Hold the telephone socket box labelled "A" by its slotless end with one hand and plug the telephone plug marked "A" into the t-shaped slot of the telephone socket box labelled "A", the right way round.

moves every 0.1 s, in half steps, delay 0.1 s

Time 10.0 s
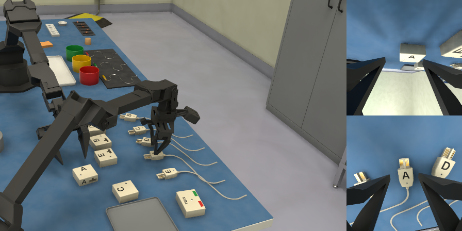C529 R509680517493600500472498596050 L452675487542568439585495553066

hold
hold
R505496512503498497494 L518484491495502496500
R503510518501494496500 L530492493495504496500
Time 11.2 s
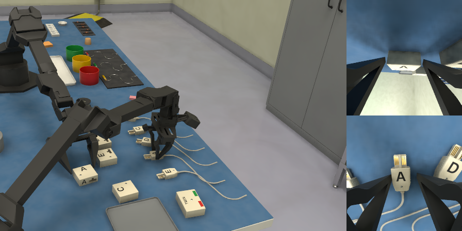C529 R510686519492600499468499595044 L458682485540568438587495550066

hold
hold
L506478495
L506478495496498499500
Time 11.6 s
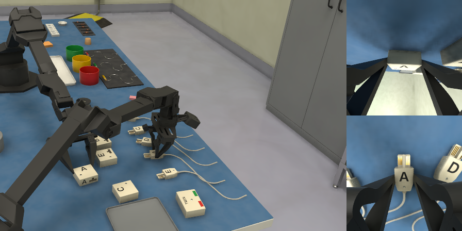C529 R510686519492600499468499595029 L458682485540567437587495550054

hold
L506480495496500499490
L506478495497500497500
hold
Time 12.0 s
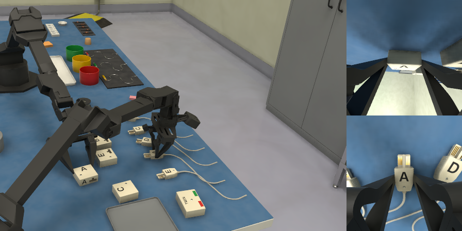C529 R510686519492600499468499595029 L458682485540567437587495550054

hold
hold
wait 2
R499460497503504497500
R494430486505512497500
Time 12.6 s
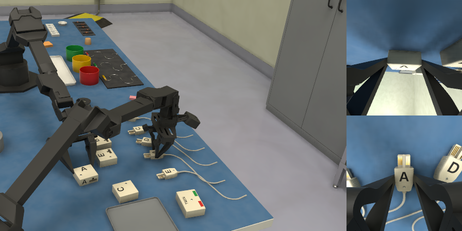C529 R510686519492600499468499595029 L458682485540567438586495550054

R478410462507528498500
R464394441509546497500
R447400414510566495500
R430420390509580497500
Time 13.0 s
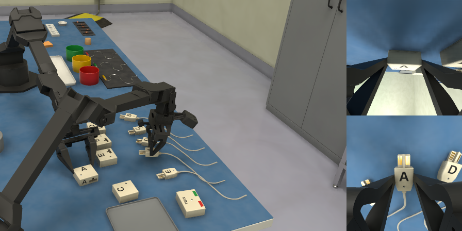C529 R504677510491600500490500600029 L458682485540567438586495550054

R416442375509588497500
R405458369509590497500
R402478371507588498500
R402496377507584498500
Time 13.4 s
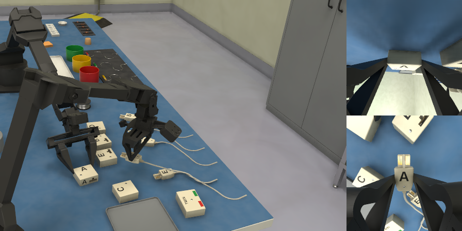C529 R489673489493600505541498591029 L458682485540567438586495550054

R413518391507574498500
R424532409507564498500
R440538437507546498500
R454534467505530497500
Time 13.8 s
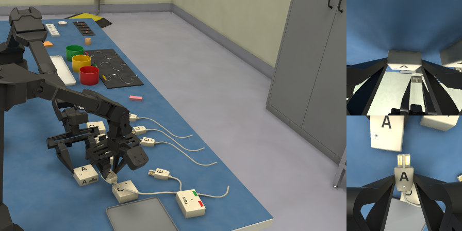C529 R477678473495600508571498571029 L458682485540567438586495550054

R471524493504514499500
R485514508503506499500
R494506511
hold
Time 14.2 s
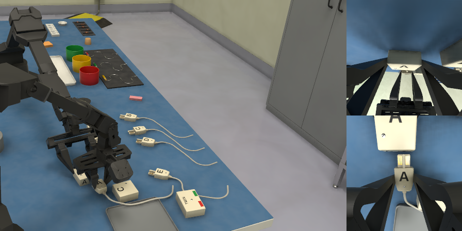C529 R473683471495599509577498563029 L458682485540567438586495550054

hold
R501498504
hold
R500502500500502500500
R501504496500504500500
R502504494
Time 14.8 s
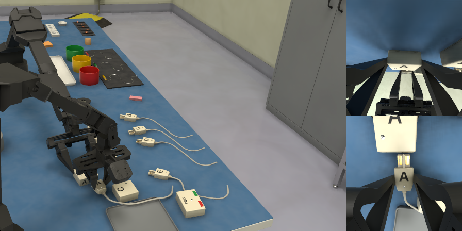C529 R472684471495600509577498563029 L458682485540567438586495550054

hold
hold
hold
R506494506503502499500
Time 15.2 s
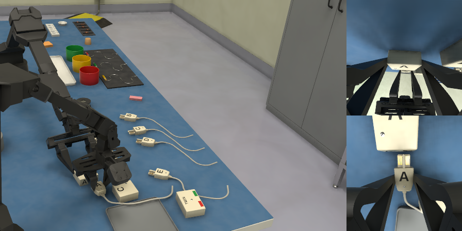C529 R472684470495600508578499562029 L458682485540567438586495550054

R509492511505502497500
R507490519
R503488524505500497500
R498488527
R494490525505498497500
R495492522505498497500
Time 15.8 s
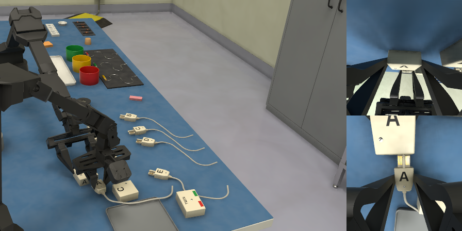C529 R472684472496599509578498562029 L458682485540567438586495550054

R493492523507496498500
R492494525
R489494528
R482490532 L502482492
R477486535508496500500 L500488492497502497500
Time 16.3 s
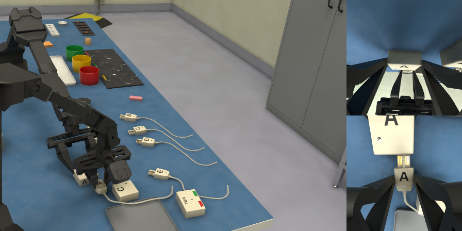C529 R473684472496599510578497562029 L458682485540567438586495550054

R476484536
hold
hold
R491480514507498498500 L501492496499502497500
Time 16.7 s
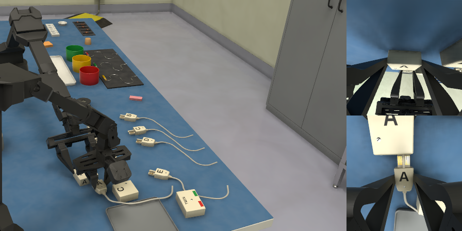C529 R473684472496599510579497562029 L458682485540567438586495550054

R504478495505500497500 L500494500500500500500
R507476490
R510478488
R509484492503502499500
hold
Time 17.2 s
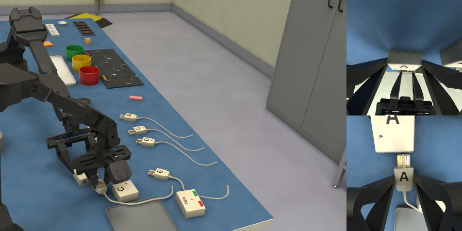C529 R473683471496599510578497562029 L458682485540567438586495550054

hold
hold
R503490511
R502492520504500501500
R499492525
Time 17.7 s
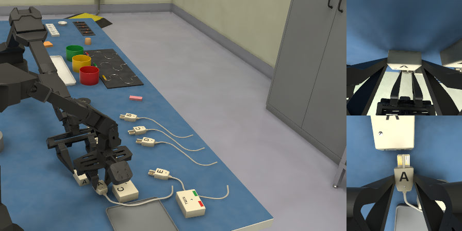C529 R473683470496599510579497561029 L458682485540567438586495550054

R496494526
R492494525
R493494523504498499500
R493494523
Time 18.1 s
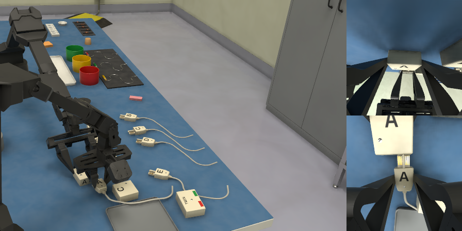C529 R473683472495599510579498561029 L458682485540567438586495550054

R490494524
R488494526
R485494529507496498500
R479490533 L501490496498500499500
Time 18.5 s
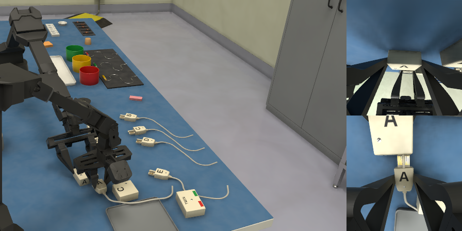C529 R473684472495599510579498561029 L458682485540567438586495550054

R472486537509494499500 L502488494497502497500
R470484537 L502488492
hold
hold
R488482513507496498500 L501490496499500497500
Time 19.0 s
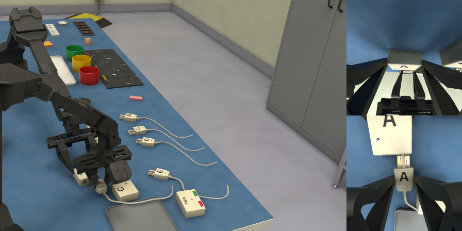C529 R473684473495599510579498561029 L458682485540567437586495550054

R502478494505500497500 L503492499500500500500
R504478487 L503494499
R507480485
hold
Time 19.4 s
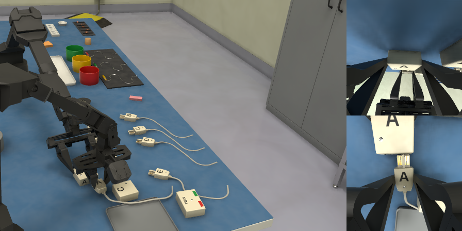C529 R473683471495599510579497561029 L458682485540567438587495550054

hold
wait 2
R503492509503500499500
R503496518502498501500
R502496521
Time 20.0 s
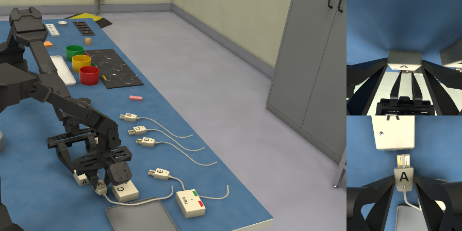C529 R473683470495599510579497561029 L458682485540567438587495550054

R499496525
R495494523
R493494523504498499500
R493494521
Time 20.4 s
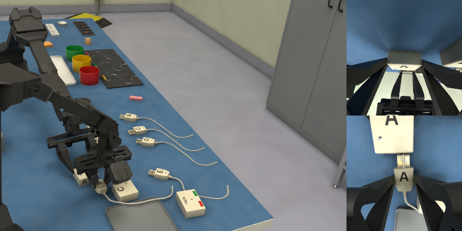C529 R473684472494599510579498561029 L458682485540567438587495550054

R493494521505496497500
R492494525
R490494526
R482488532507494498500 L504490495499500497500
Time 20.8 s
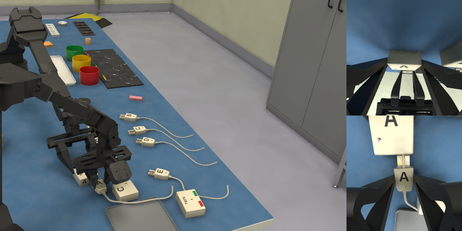C529 R473684472495599510579498561029 L458682485540567438587495550054

R476484536 L504488493497500497500
R473482538 L503488490
hold
hold
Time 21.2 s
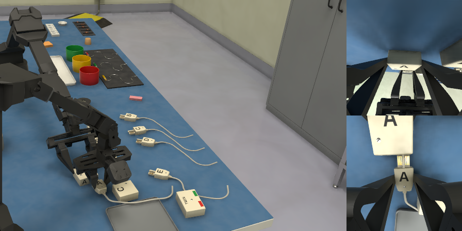C529 R473684472495599509579498561029 L458682485540567438586495550054

R491482516507496498500 L504490495
R505480497507500498500 L503492497498500499500
R509478492
R509478490505500497500 L504492499
hold
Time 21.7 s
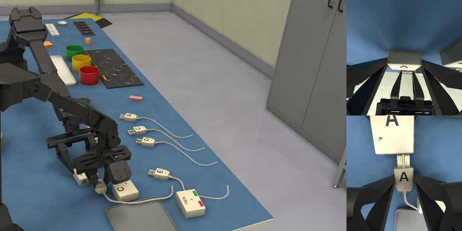C529 R473683471495599510579497561029 L458682485540567438586495550054

R505486497503500499500
R504486501
hold
hold
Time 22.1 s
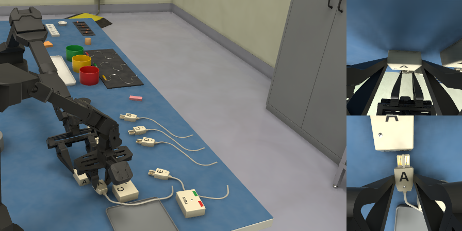C529 R473683471495599510579498561029 L458682485540567438587495550054

R501490511503500499500
R498494518503498499500
R497496522
R495496523
R497494522
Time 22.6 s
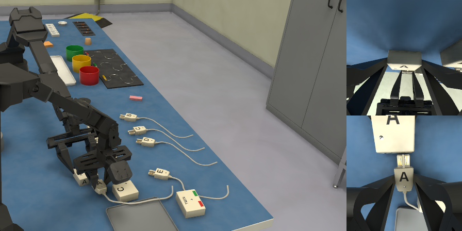C529 R472684472494599509579499562029 L458682485540567438587495550054

R497494522505498497500
R494494525505496497500
R492494527
R489494528
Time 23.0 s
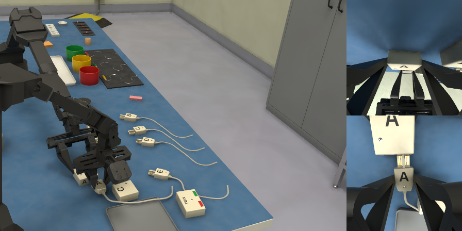C529 R472684472494599509579499561029 L458682485540567438587495550054

R486492531507494498500
R480488536 L503490497499500497500
R477482539509494499500 L504488493497500497500
R481482534 L504486493
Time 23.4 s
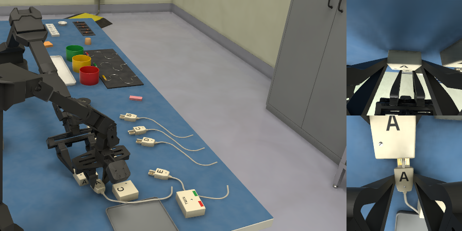C529 R471685473495599509579499562029 L458682485540567438587495550054

R482482532
R482482532507494498490
hold
hold
hold
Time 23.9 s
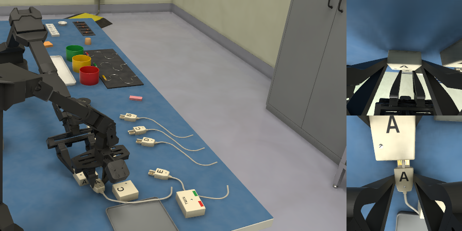C529 R471684474495599509579498562029 L458682485540567438587495550054

hold
hold
R482482536509494499500 L506486494
R473480546511494499500 L505484491495500494500
R464478556513492500500 L506482489494502494500
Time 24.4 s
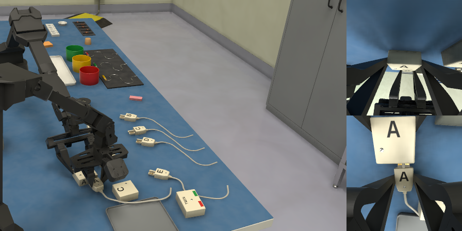C529 R470684475495599509578498562029 L458682485540567438587495550054

R455476563515488500500 L504478487
R448474565516486501500 L505478485494504492500
R443474568516484501500 L503476484
R446474567 L503476484
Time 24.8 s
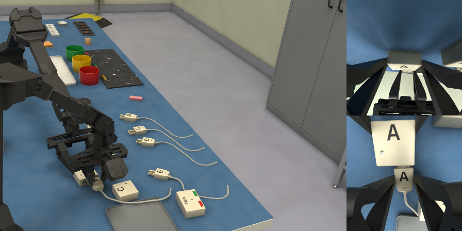C529 R470684476495599510579498562029 L458682485540567437587495550054

R447474563
R450476560515486500500 L502478486
R456478553513488500500 L504480489495502494500
R470482541508492500500 L504484493497502497500
R486486525506496500500 L504490499501500498500
R500488513503498499500 L503496503502500501500
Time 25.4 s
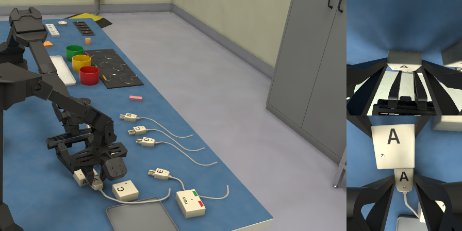C529 R469684476495599510579498561029 L458682485540567437586495550054

R510490503501502498500 L504500508504498501500
R509488505 L505498506
R505486510503500499500 L503494503500500500500
R505486512
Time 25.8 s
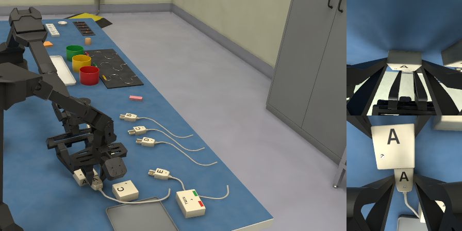C529 R469684476495599510579498561029 L458682485540567438586495550054

hold
R505486512505498497500
hold
hold
R505486512505498497517 L505494504500498500512
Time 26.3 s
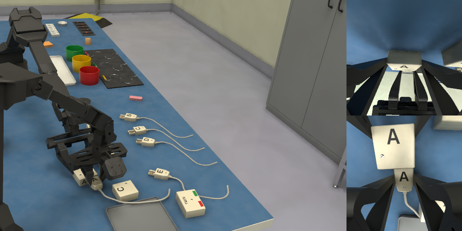C529 R469684476494599509580499561029 L458682485540567437587495550054

hold
hold
hold
R507482513 L506480502
